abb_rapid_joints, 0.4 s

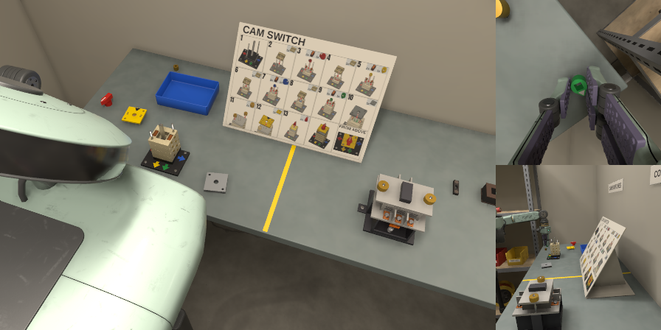R joints -115 95 82 111 82 95 135, 464 394 26, 0 0 -100, -74 67 0, 18. Torso joints 579. Base. Camera -18 -299 885, 57 17 -80, 32 -95 2
MoveAbsJ [-114.8,95.3,82.5,111.1,82.4,95.0,135.3], vmax, fine, tool0;
g_MoveTo 17.9;
Set_torso [579.2];
Set_base [0.0,0.0,0.0];

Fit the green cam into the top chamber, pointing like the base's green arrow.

MoveAbsJ [-114.4,96.8,80.5,111.6,80.2,96.2,133.3], vmax, fine, tool0;
g_MoveTo 13.7;
